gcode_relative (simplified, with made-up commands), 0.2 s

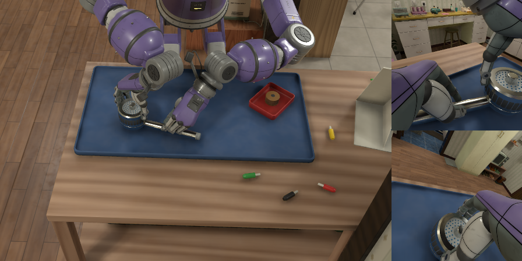R 554 -232 66, 1 0 -100, -67 -74 0, 71, tips 16 6 125, 22 92 126, 4 92 125, -12 88 122. L 589 -143 35, -19 -52 -83, -94 35 -1, 2, tips 17 -35 124, 17 -59 125, 6 -44 69, -10 -41 62. Base. Camera 1457 -174 998, -66 9 -75, 10 99 3

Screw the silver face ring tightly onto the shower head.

T1 G91 G1 X1.0 Y0.1 Z-0.3 A0.2 B0.3 C-22.4 S56.3
T2 G91 G1 X0.0 Y0.0 Z0.0 A0.0 B0.0 C0.0 S0.0
